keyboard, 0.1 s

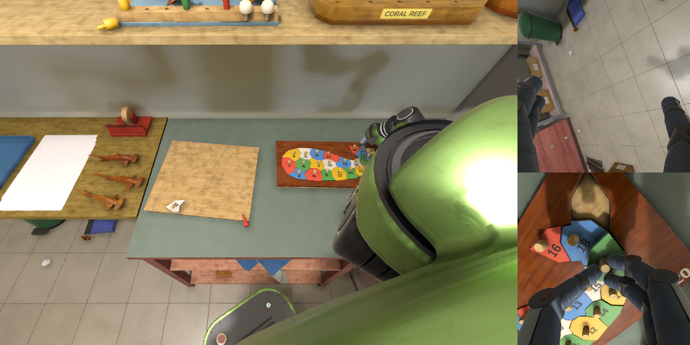R 452 758 599, 5 100 -2, 72 -5 -70, 3, tips 0 -11 146, 12 12 147, -12 7 146. L -530 816 -217, -43 80 43, 68 60 -42, 126, tips 0 75 145, 12 -74 147, -12 -74 147. Base. Head -32 56. Camera 819, 0 83 56, 100 0 0

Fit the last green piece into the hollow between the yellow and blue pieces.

R> a1 r1 s1 x3
